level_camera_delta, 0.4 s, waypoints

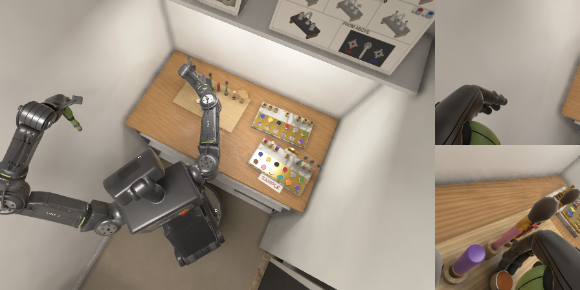R -76 1272 797, -1 100 -1, 100 1 -4, 25, tips 15 26 125, 24 65 125, 7 67 126, -10 40 66, -22 40 59. L -523 769 378, 0 100 0, 47 0 -88, 96, tips 15 12 123, 21 -106 124, 4 -106 125, -13 -107 122, -28 -104 102. Base. Camera 1304, 0 95 32, 100 0 0

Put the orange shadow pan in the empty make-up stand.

R500497500500500500484t501511496i499498499m499494497r500500497l501500497 L500500500 B500500500
